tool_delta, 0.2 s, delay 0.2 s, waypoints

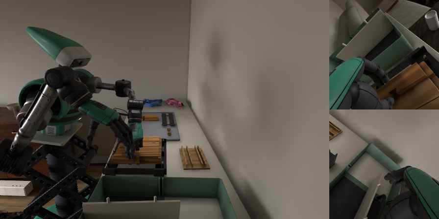R -162 270 528, -1 100 0, 100 1 3, 96, tips 15 -12 123, 21 106 124, 4 106 125, -13 107 122, -28 104 102. L -141 452 774, 6 100 -1, 2 1 100, 24, tips 15 -27 124, 24 -66 125, 6 -66 125, -10 -42 56, -22 -41 51. Base. Camera 566, 0 30 95, 100 0 0

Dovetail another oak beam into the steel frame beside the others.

R501500499500500498500t500500500i500500500r500500500 L500500504500499500485t503473490i498514495m499515494r500501500l501501501 B500501500
